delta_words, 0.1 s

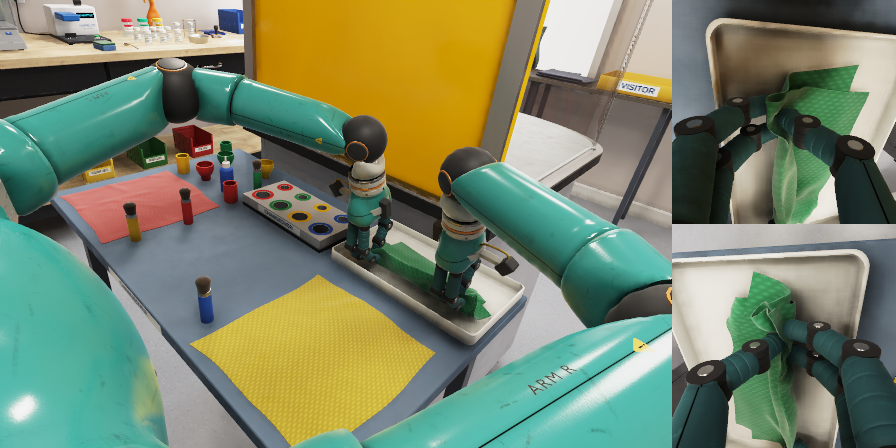R 226 431 540, 19 96 19, -67 27 -69, 0, tips 0 -8 144, 12 7 146, -12 8 146. L 100 435 660, 19 96 19, 66 -27 70, 0, tips 0 5 145, 12 -16 146, -12 -8 147. Base. Camera 470, 3 50 86, 100 -7 0

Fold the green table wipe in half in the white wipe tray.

R up 2 tipnear 1 open 10t500492501i500507501m500507501 L right 1 up 2 away 1 tipaway 0 open 11t500513500i500502500m500494499 B500500500
